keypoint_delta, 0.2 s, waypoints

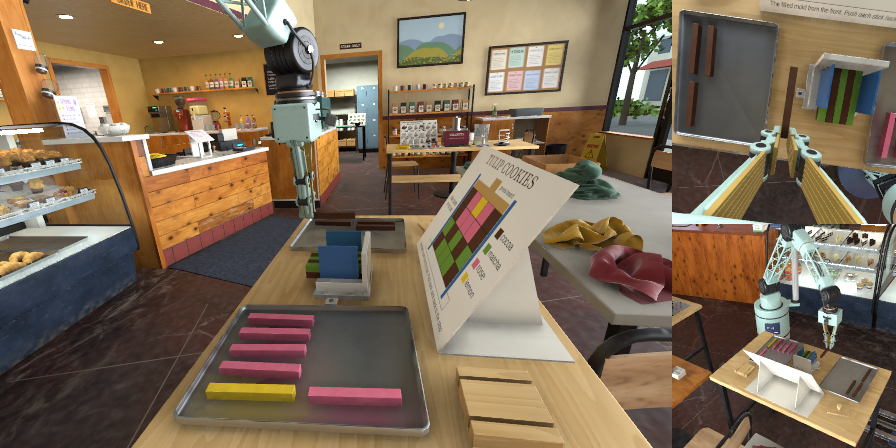R -83 226 769, 1 100 2, -16 2 -99, 12. Base. Camera 367, -2 33 94, 100 5 0

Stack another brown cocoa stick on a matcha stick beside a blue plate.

R500488449498501491499500499 B500500500
